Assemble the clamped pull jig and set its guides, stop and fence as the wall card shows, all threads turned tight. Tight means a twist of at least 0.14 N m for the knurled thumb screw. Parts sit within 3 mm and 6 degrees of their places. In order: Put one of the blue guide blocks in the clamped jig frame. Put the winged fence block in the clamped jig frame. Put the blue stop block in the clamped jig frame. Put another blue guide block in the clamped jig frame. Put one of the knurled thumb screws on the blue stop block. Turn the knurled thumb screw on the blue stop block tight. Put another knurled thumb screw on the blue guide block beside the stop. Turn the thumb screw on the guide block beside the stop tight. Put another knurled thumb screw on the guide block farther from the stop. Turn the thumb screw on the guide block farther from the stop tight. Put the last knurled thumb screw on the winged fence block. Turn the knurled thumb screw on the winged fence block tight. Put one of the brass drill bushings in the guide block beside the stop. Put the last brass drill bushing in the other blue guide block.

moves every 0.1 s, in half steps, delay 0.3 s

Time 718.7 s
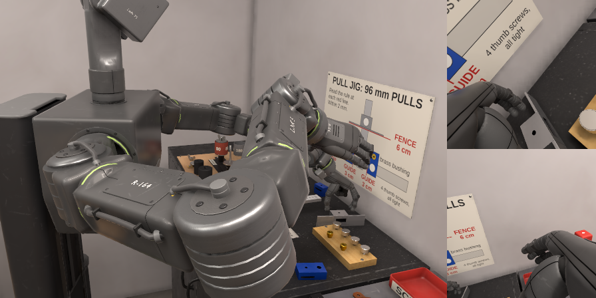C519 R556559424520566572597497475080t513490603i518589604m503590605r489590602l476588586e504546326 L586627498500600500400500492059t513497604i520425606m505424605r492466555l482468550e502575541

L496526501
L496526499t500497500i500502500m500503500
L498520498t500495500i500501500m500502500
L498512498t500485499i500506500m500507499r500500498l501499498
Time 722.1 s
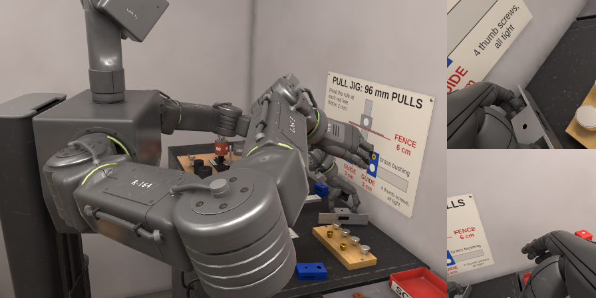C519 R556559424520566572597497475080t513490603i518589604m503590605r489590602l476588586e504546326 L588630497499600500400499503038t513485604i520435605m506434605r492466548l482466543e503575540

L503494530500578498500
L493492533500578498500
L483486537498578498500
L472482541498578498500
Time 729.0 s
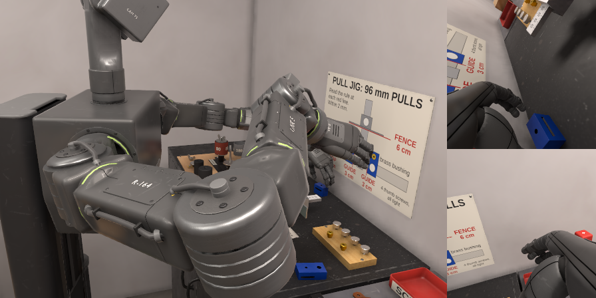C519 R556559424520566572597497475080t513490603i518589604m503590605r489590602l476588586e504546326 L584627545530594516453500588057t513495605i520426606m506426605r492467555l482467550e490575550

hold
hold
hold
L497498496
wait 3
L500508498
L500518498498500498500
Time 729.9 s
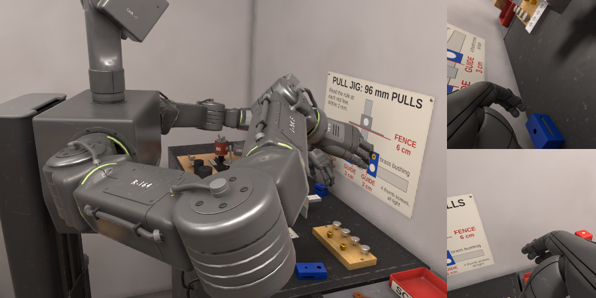C519 R556559424520566572597497475080t513490603i518589604m503590605r489590602l476588586e504546326 L585628545530594517453499588057t513495605i520426606m506426605r492467555l482467550e490575550

L500526498
L498526498t500498500i500502500m500503500
L498520498t500496500i500501500m500502500
L496514499t500485499i500507500m499507499r499499498l500500499
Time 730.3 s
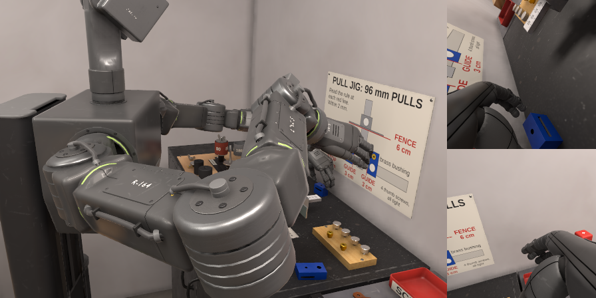C519 R556559424520566572597497475080t513490603i518589604m503590605r489590602l476588586e504546326 L585629545530594516453500588057t513495605i520426606m506426605r492467555l482467550e490576549

Lt500498500i500501500m500501500r499500500l501500500
Lt499502500l500500501
Li500498500r500500501l500500501
Lt500497500i500503500m500503500
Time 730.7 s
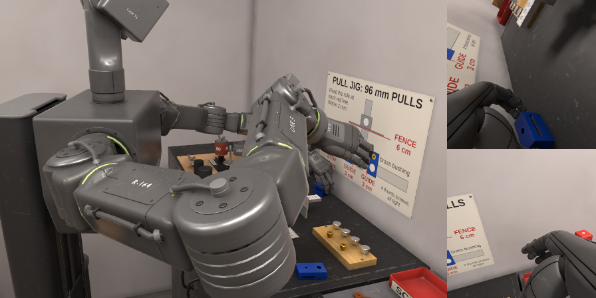C519 R556559424520566572597497475080t513490603i518589604m503590605r489590602l476588586e504546326 L585633545530594516453500588044t513487604i520430606m505431605r492466554l482467550e491578549

Li500504500m500505500
Li500504500m500505500
Lt500496500i500505500m500505500
Lt500496500i500505500m500505500
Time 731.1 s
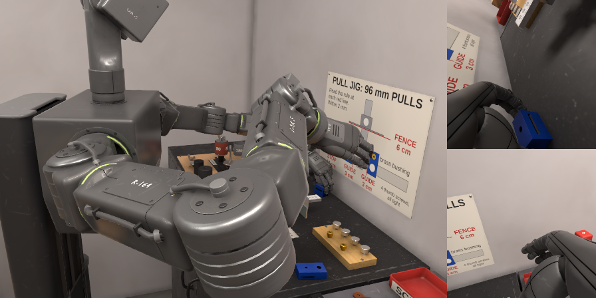C519 R556559424520566572597497475080t513490603i518589604m503590605r489590602l476588586e504546326 L585633545530594516453500588046t513489605i520430606m506431605r491466555l482467550e491578549

Lt500501500i500505500m499500500
Lt500494499i500503499m500503499l500500499
Lt501481496i500508498m500509497r500500498l500500498
Lt503469491i499513497m500514495l501500498
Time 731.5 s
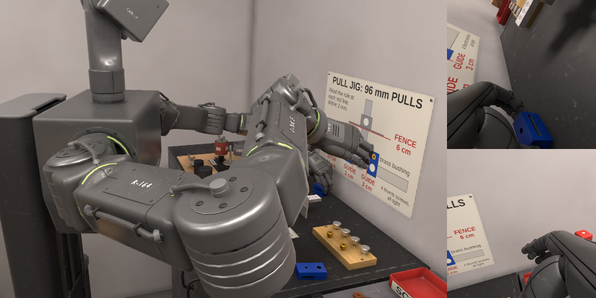C519 R556559424520566572597497475080t513490603i518589604m503590605r489590602l476588586e504546326 L585633545530594516453500588039t513487605i520435606m506435606r491466555l482467550e491578549

Lt503467489i499515497m499516495r500500497l501500498
Lt503467489i498517496m499517495l501500498
Lr500500498
Lr500500498l500500498
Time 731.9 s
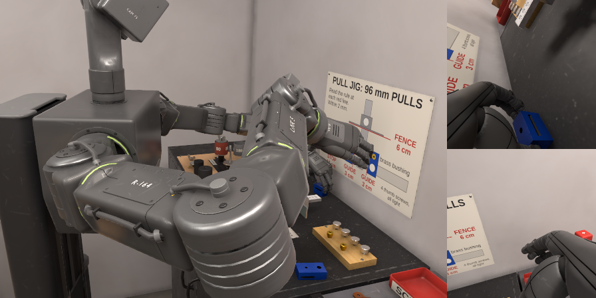C519 R556559424520566572597497475080t513490603i518589604m503590605r489590602l476588586e504546326 L585633545530594516453500588036t513485604i520436605m506436605r492466554l482467549e491578549

Lr500500498
hold
Lr500500498l500499498
hold
L498492498
L496480499r500499498l500499498
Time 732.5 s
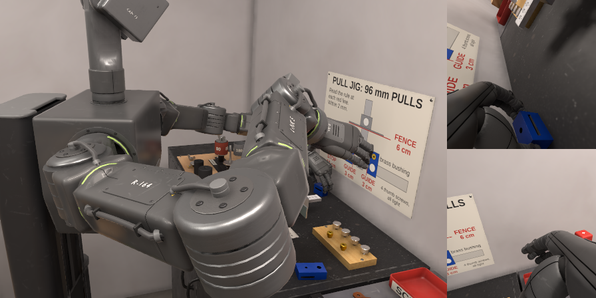C519 R556559424520566572597497475080t513490603i518589604m503590605r489590602l476588586e504546326 L585633545530594516453500588036t513485604i519436605m505436605r492467550l482466545e491578549

L491456497
L483424494e481462521
L475396496
L469382495r500499500
L469378497
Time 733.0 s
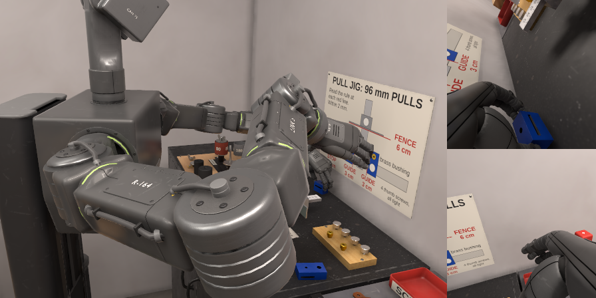C519 R556559424520566572597497475080t513490603i518589604m503590605r489590602l476588586e504546326 L584630545530594516453500588036t513485604i519436605m505436605r492466547l482465543e490577549

L473376498
L478380501
L482386501
L486404502
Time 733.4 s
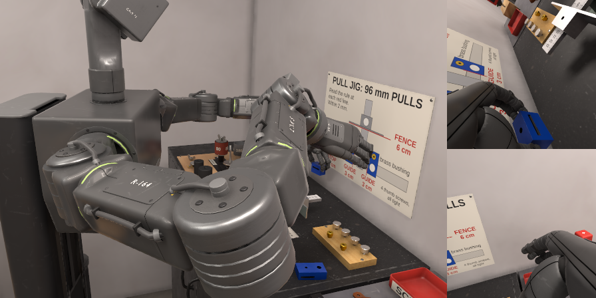C519 R556559424520566572597497475080t513490603i518589604m503590605r489590602l476588586e504546326 L580612545531594516453500588036t513485604i519436605m505436605r492465547l482465543e485569554

L490428500
L494454499
hold
hold
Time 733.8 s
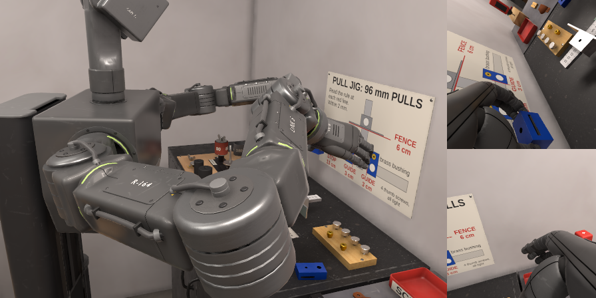C519 R556559424520566572597497475080t513490603i518589604m503590605r489590602l476588586e504546326 L578594545531594516453500588036t513485604i519436605m505436605r492465547l482465543e482564556

hold
hold
B499501503
B496503512
L496498499 B492506526
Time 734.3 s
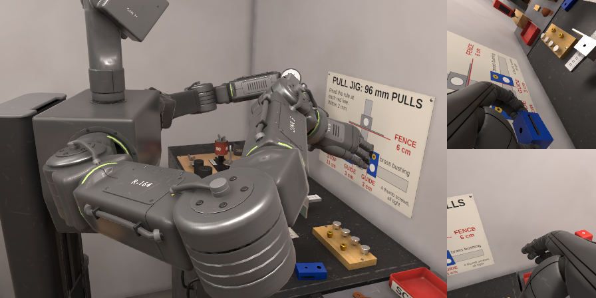C519 R556559424520566572597497475080t513490603i518589604m503590605r489590602l476588586e504546326 L577591545530594516453500588036t513485604i519436605m505436605r492465547l482465543e483562556

B488509540
B485512552
B481515562
B478516571
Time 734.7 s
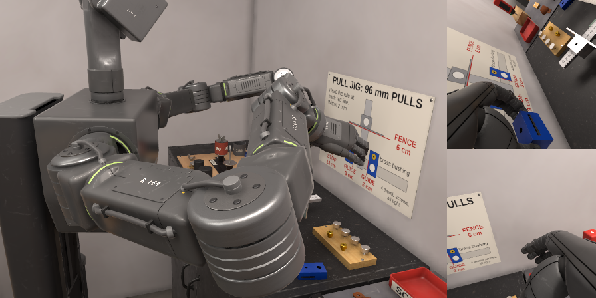C519 R555559430517566573598497480080t513490603i518589604m503590605r489590602l476588586e506546330 L570591553529594518449500586036t513485604i519436605m505436605r492465547l482465543e477562558

B476517577
B476517580
B476518580
B476517577
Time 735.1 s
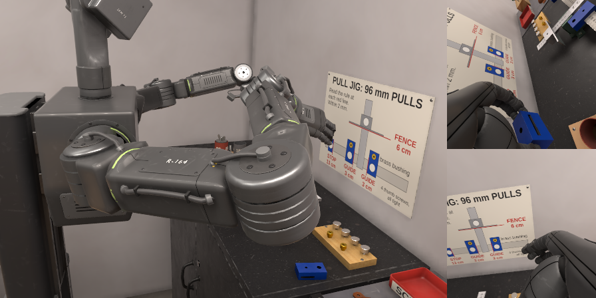C519 R545559459503566575600497498080t513490603i518589604m503590605r489590602l476588586e515546349 L537591582526594522434500575036t513485604i519436605m505436605r492465547l482465543e448562569

B477516572
B480515565
B483513555
B487510543
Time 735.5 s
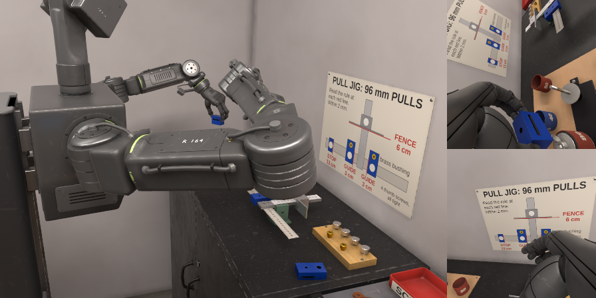C519 R526559490487566574598497520080t513490603i518589604m503590605r489590602l476588586e522546376 L491591609520594527419501559036t513485604i519436605m505436605r492465547l482465543e407562576

B491507530
B496504517
hold
L502498498500500502500
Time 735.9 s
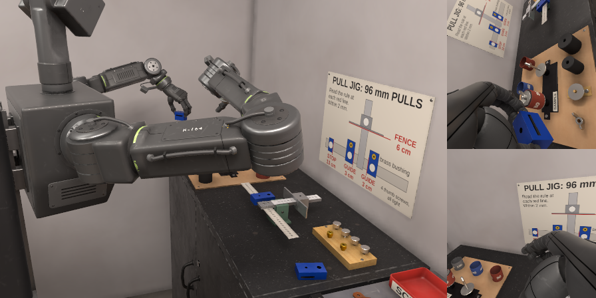C519 R509558508476566571594497535080t513490603i518589604m503590605r489590602l476588586e522546396 L458591620516594530411501546036t513485604i519436605m505436605r492465547l482465543e377563575

hold
hold
hold
hold
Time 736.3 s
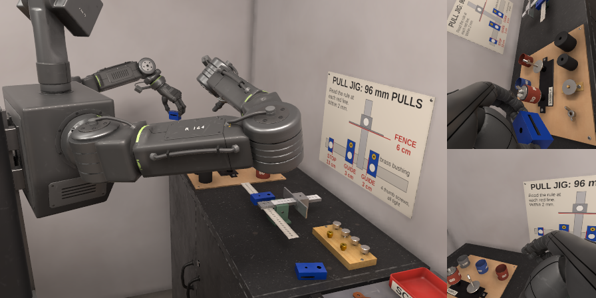C519 R508559510475566570593497536080t513490603i518589604m503590605r489590602l476588586e522546400 L455591621515594530410500544036t513485604i519436605m505436605r492465547l482465543e372563574

L499498496
hold
hold
hold
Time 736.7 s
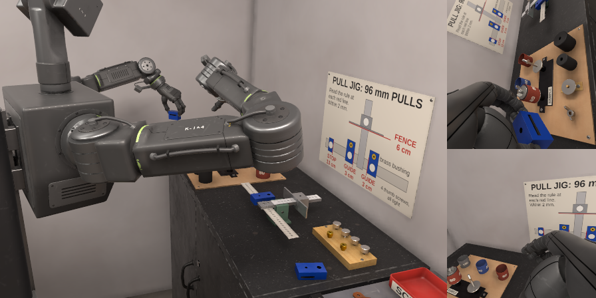C519 R508559510475566570593497536080t513490603i518589604m503590605r489590602l476588586e522546400 L454591621515594530410500544036t513485604i519436605m505436605r492465547l482465543e372562574

hold
L501492494
L504488489500498500500
L517486477500492500500
L530490459500486500500
L553502435500480500500
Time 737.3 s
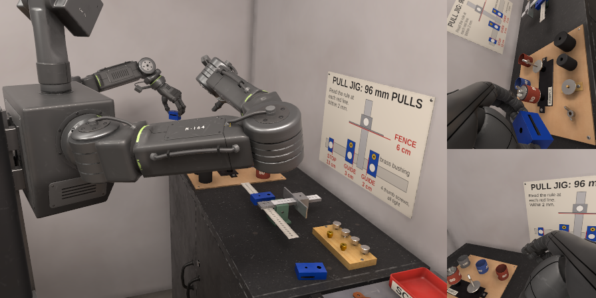C519 R508559510475566570593497536080t513490603i518589604m503590605r489590602l476588586e522546400 L454591621515594530410500544036t513485604i519436605m505436605r492465547l482465543e372562574

L570518415500474500500
L582532401500472500500
L587542394500472498500
L587548394500472498500
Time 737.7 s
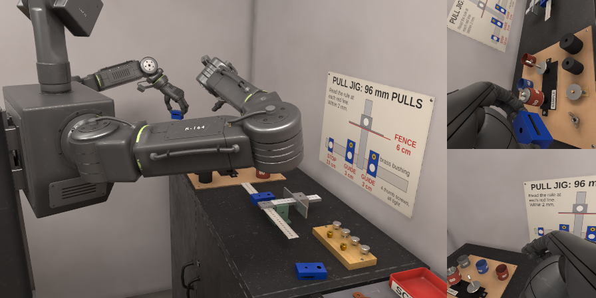C519 R508559510475566570593497536080t513490603i518589604m503590605r489590602l476588586e522546400 L458589616513594531408500539036t513485604i519436605m505436605r492465547l482465543e371562574

L587552394500472498500
L587554394500472498500e567520504
L587556396500472498500
L587556396500474498500
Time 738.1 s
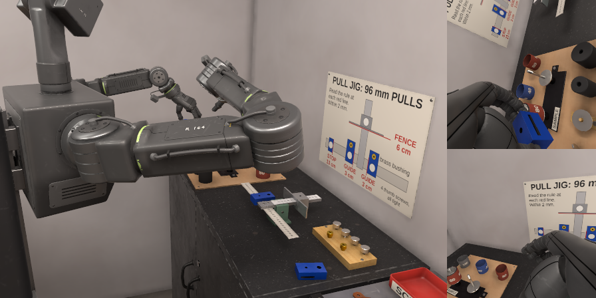C519 R508559510475566570593497536080t513490603i518589604m503590605r489590602l476588586e522546400 L471596601507594533403499524036t513485604i519436605m505436605r492465547l482465543e375565575

L587556396500474498500
L585556396500474498500
L585556396500472498500
L585554396502472498500
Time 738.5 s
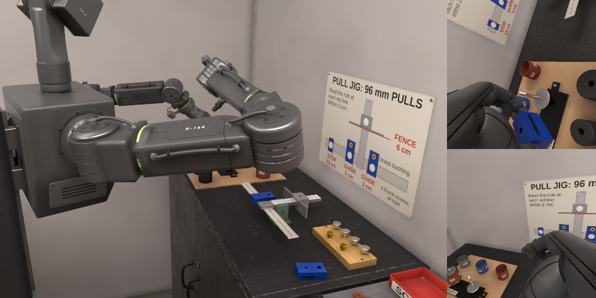C519 R508559510475566570593497536080t513490603i518589604m503590605r489590602l476588586e522546400 L485605584503594534400500509036t513485604i519436605m505436605r492465547l482465543e387568575

L585554394502472500500e621540455
L585550392502474498500e623530447
L583548392500474500500e623510443
L575540396500474498500e615490442
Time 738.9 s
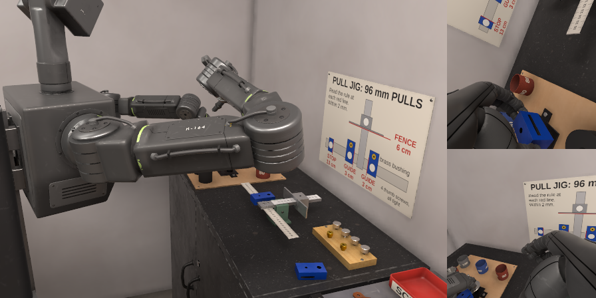C519 R508559510475566570593497536080t513490603i518589604m503590605r489590602l476588586e522546400 L499614568498594534400500494036t513485604i519436605m505436605r492465547l482465543e404575572

L565532405500476498500e606476441
L546520426e580474454
L529510449500490500500e553480466
L512502472e528488482
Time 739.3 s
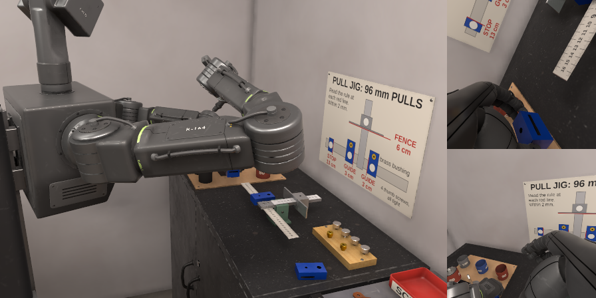C519 R508559510475566570593497536080t513490603i518589604m503590605r489590602l476588586e522546400 L511622553493594533402500481036t513485604i519436605m505436605r492465547l482465543e424578563

L504500487e515494490
hold
hold
hold
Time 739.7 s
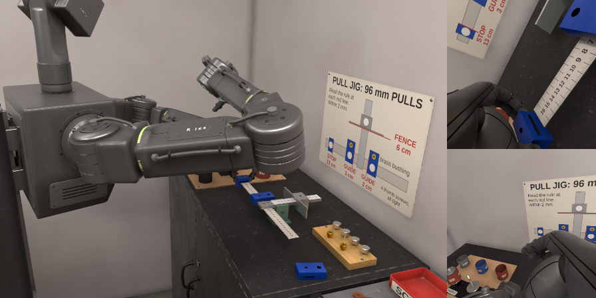C519 R508559509475566570593497536080t513490603i518589604m503590605r489590602l476588586e522546400 L519625541490594533404500471036t513485604i519436605m505436605r492465547l482465543e434574557

hold
hold
L496498503
L494498503
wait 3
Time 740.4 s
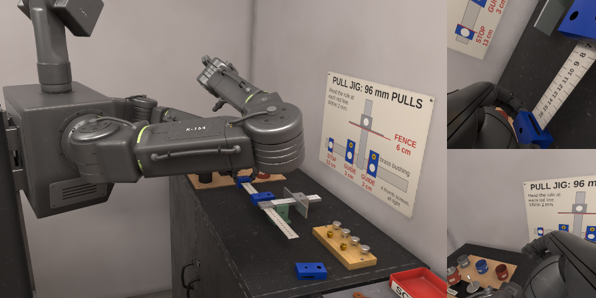C519 R508559510475566570593497536080t513490603i518589604m503590605r489590602l476588586e522546400 L519625541490594532404500471036t513485604i519436605m505436605r492465547l482465543e435574556

hold
L499500496
L499500494e508490497
L499500492e510484497
L499498492502500498500e512480496
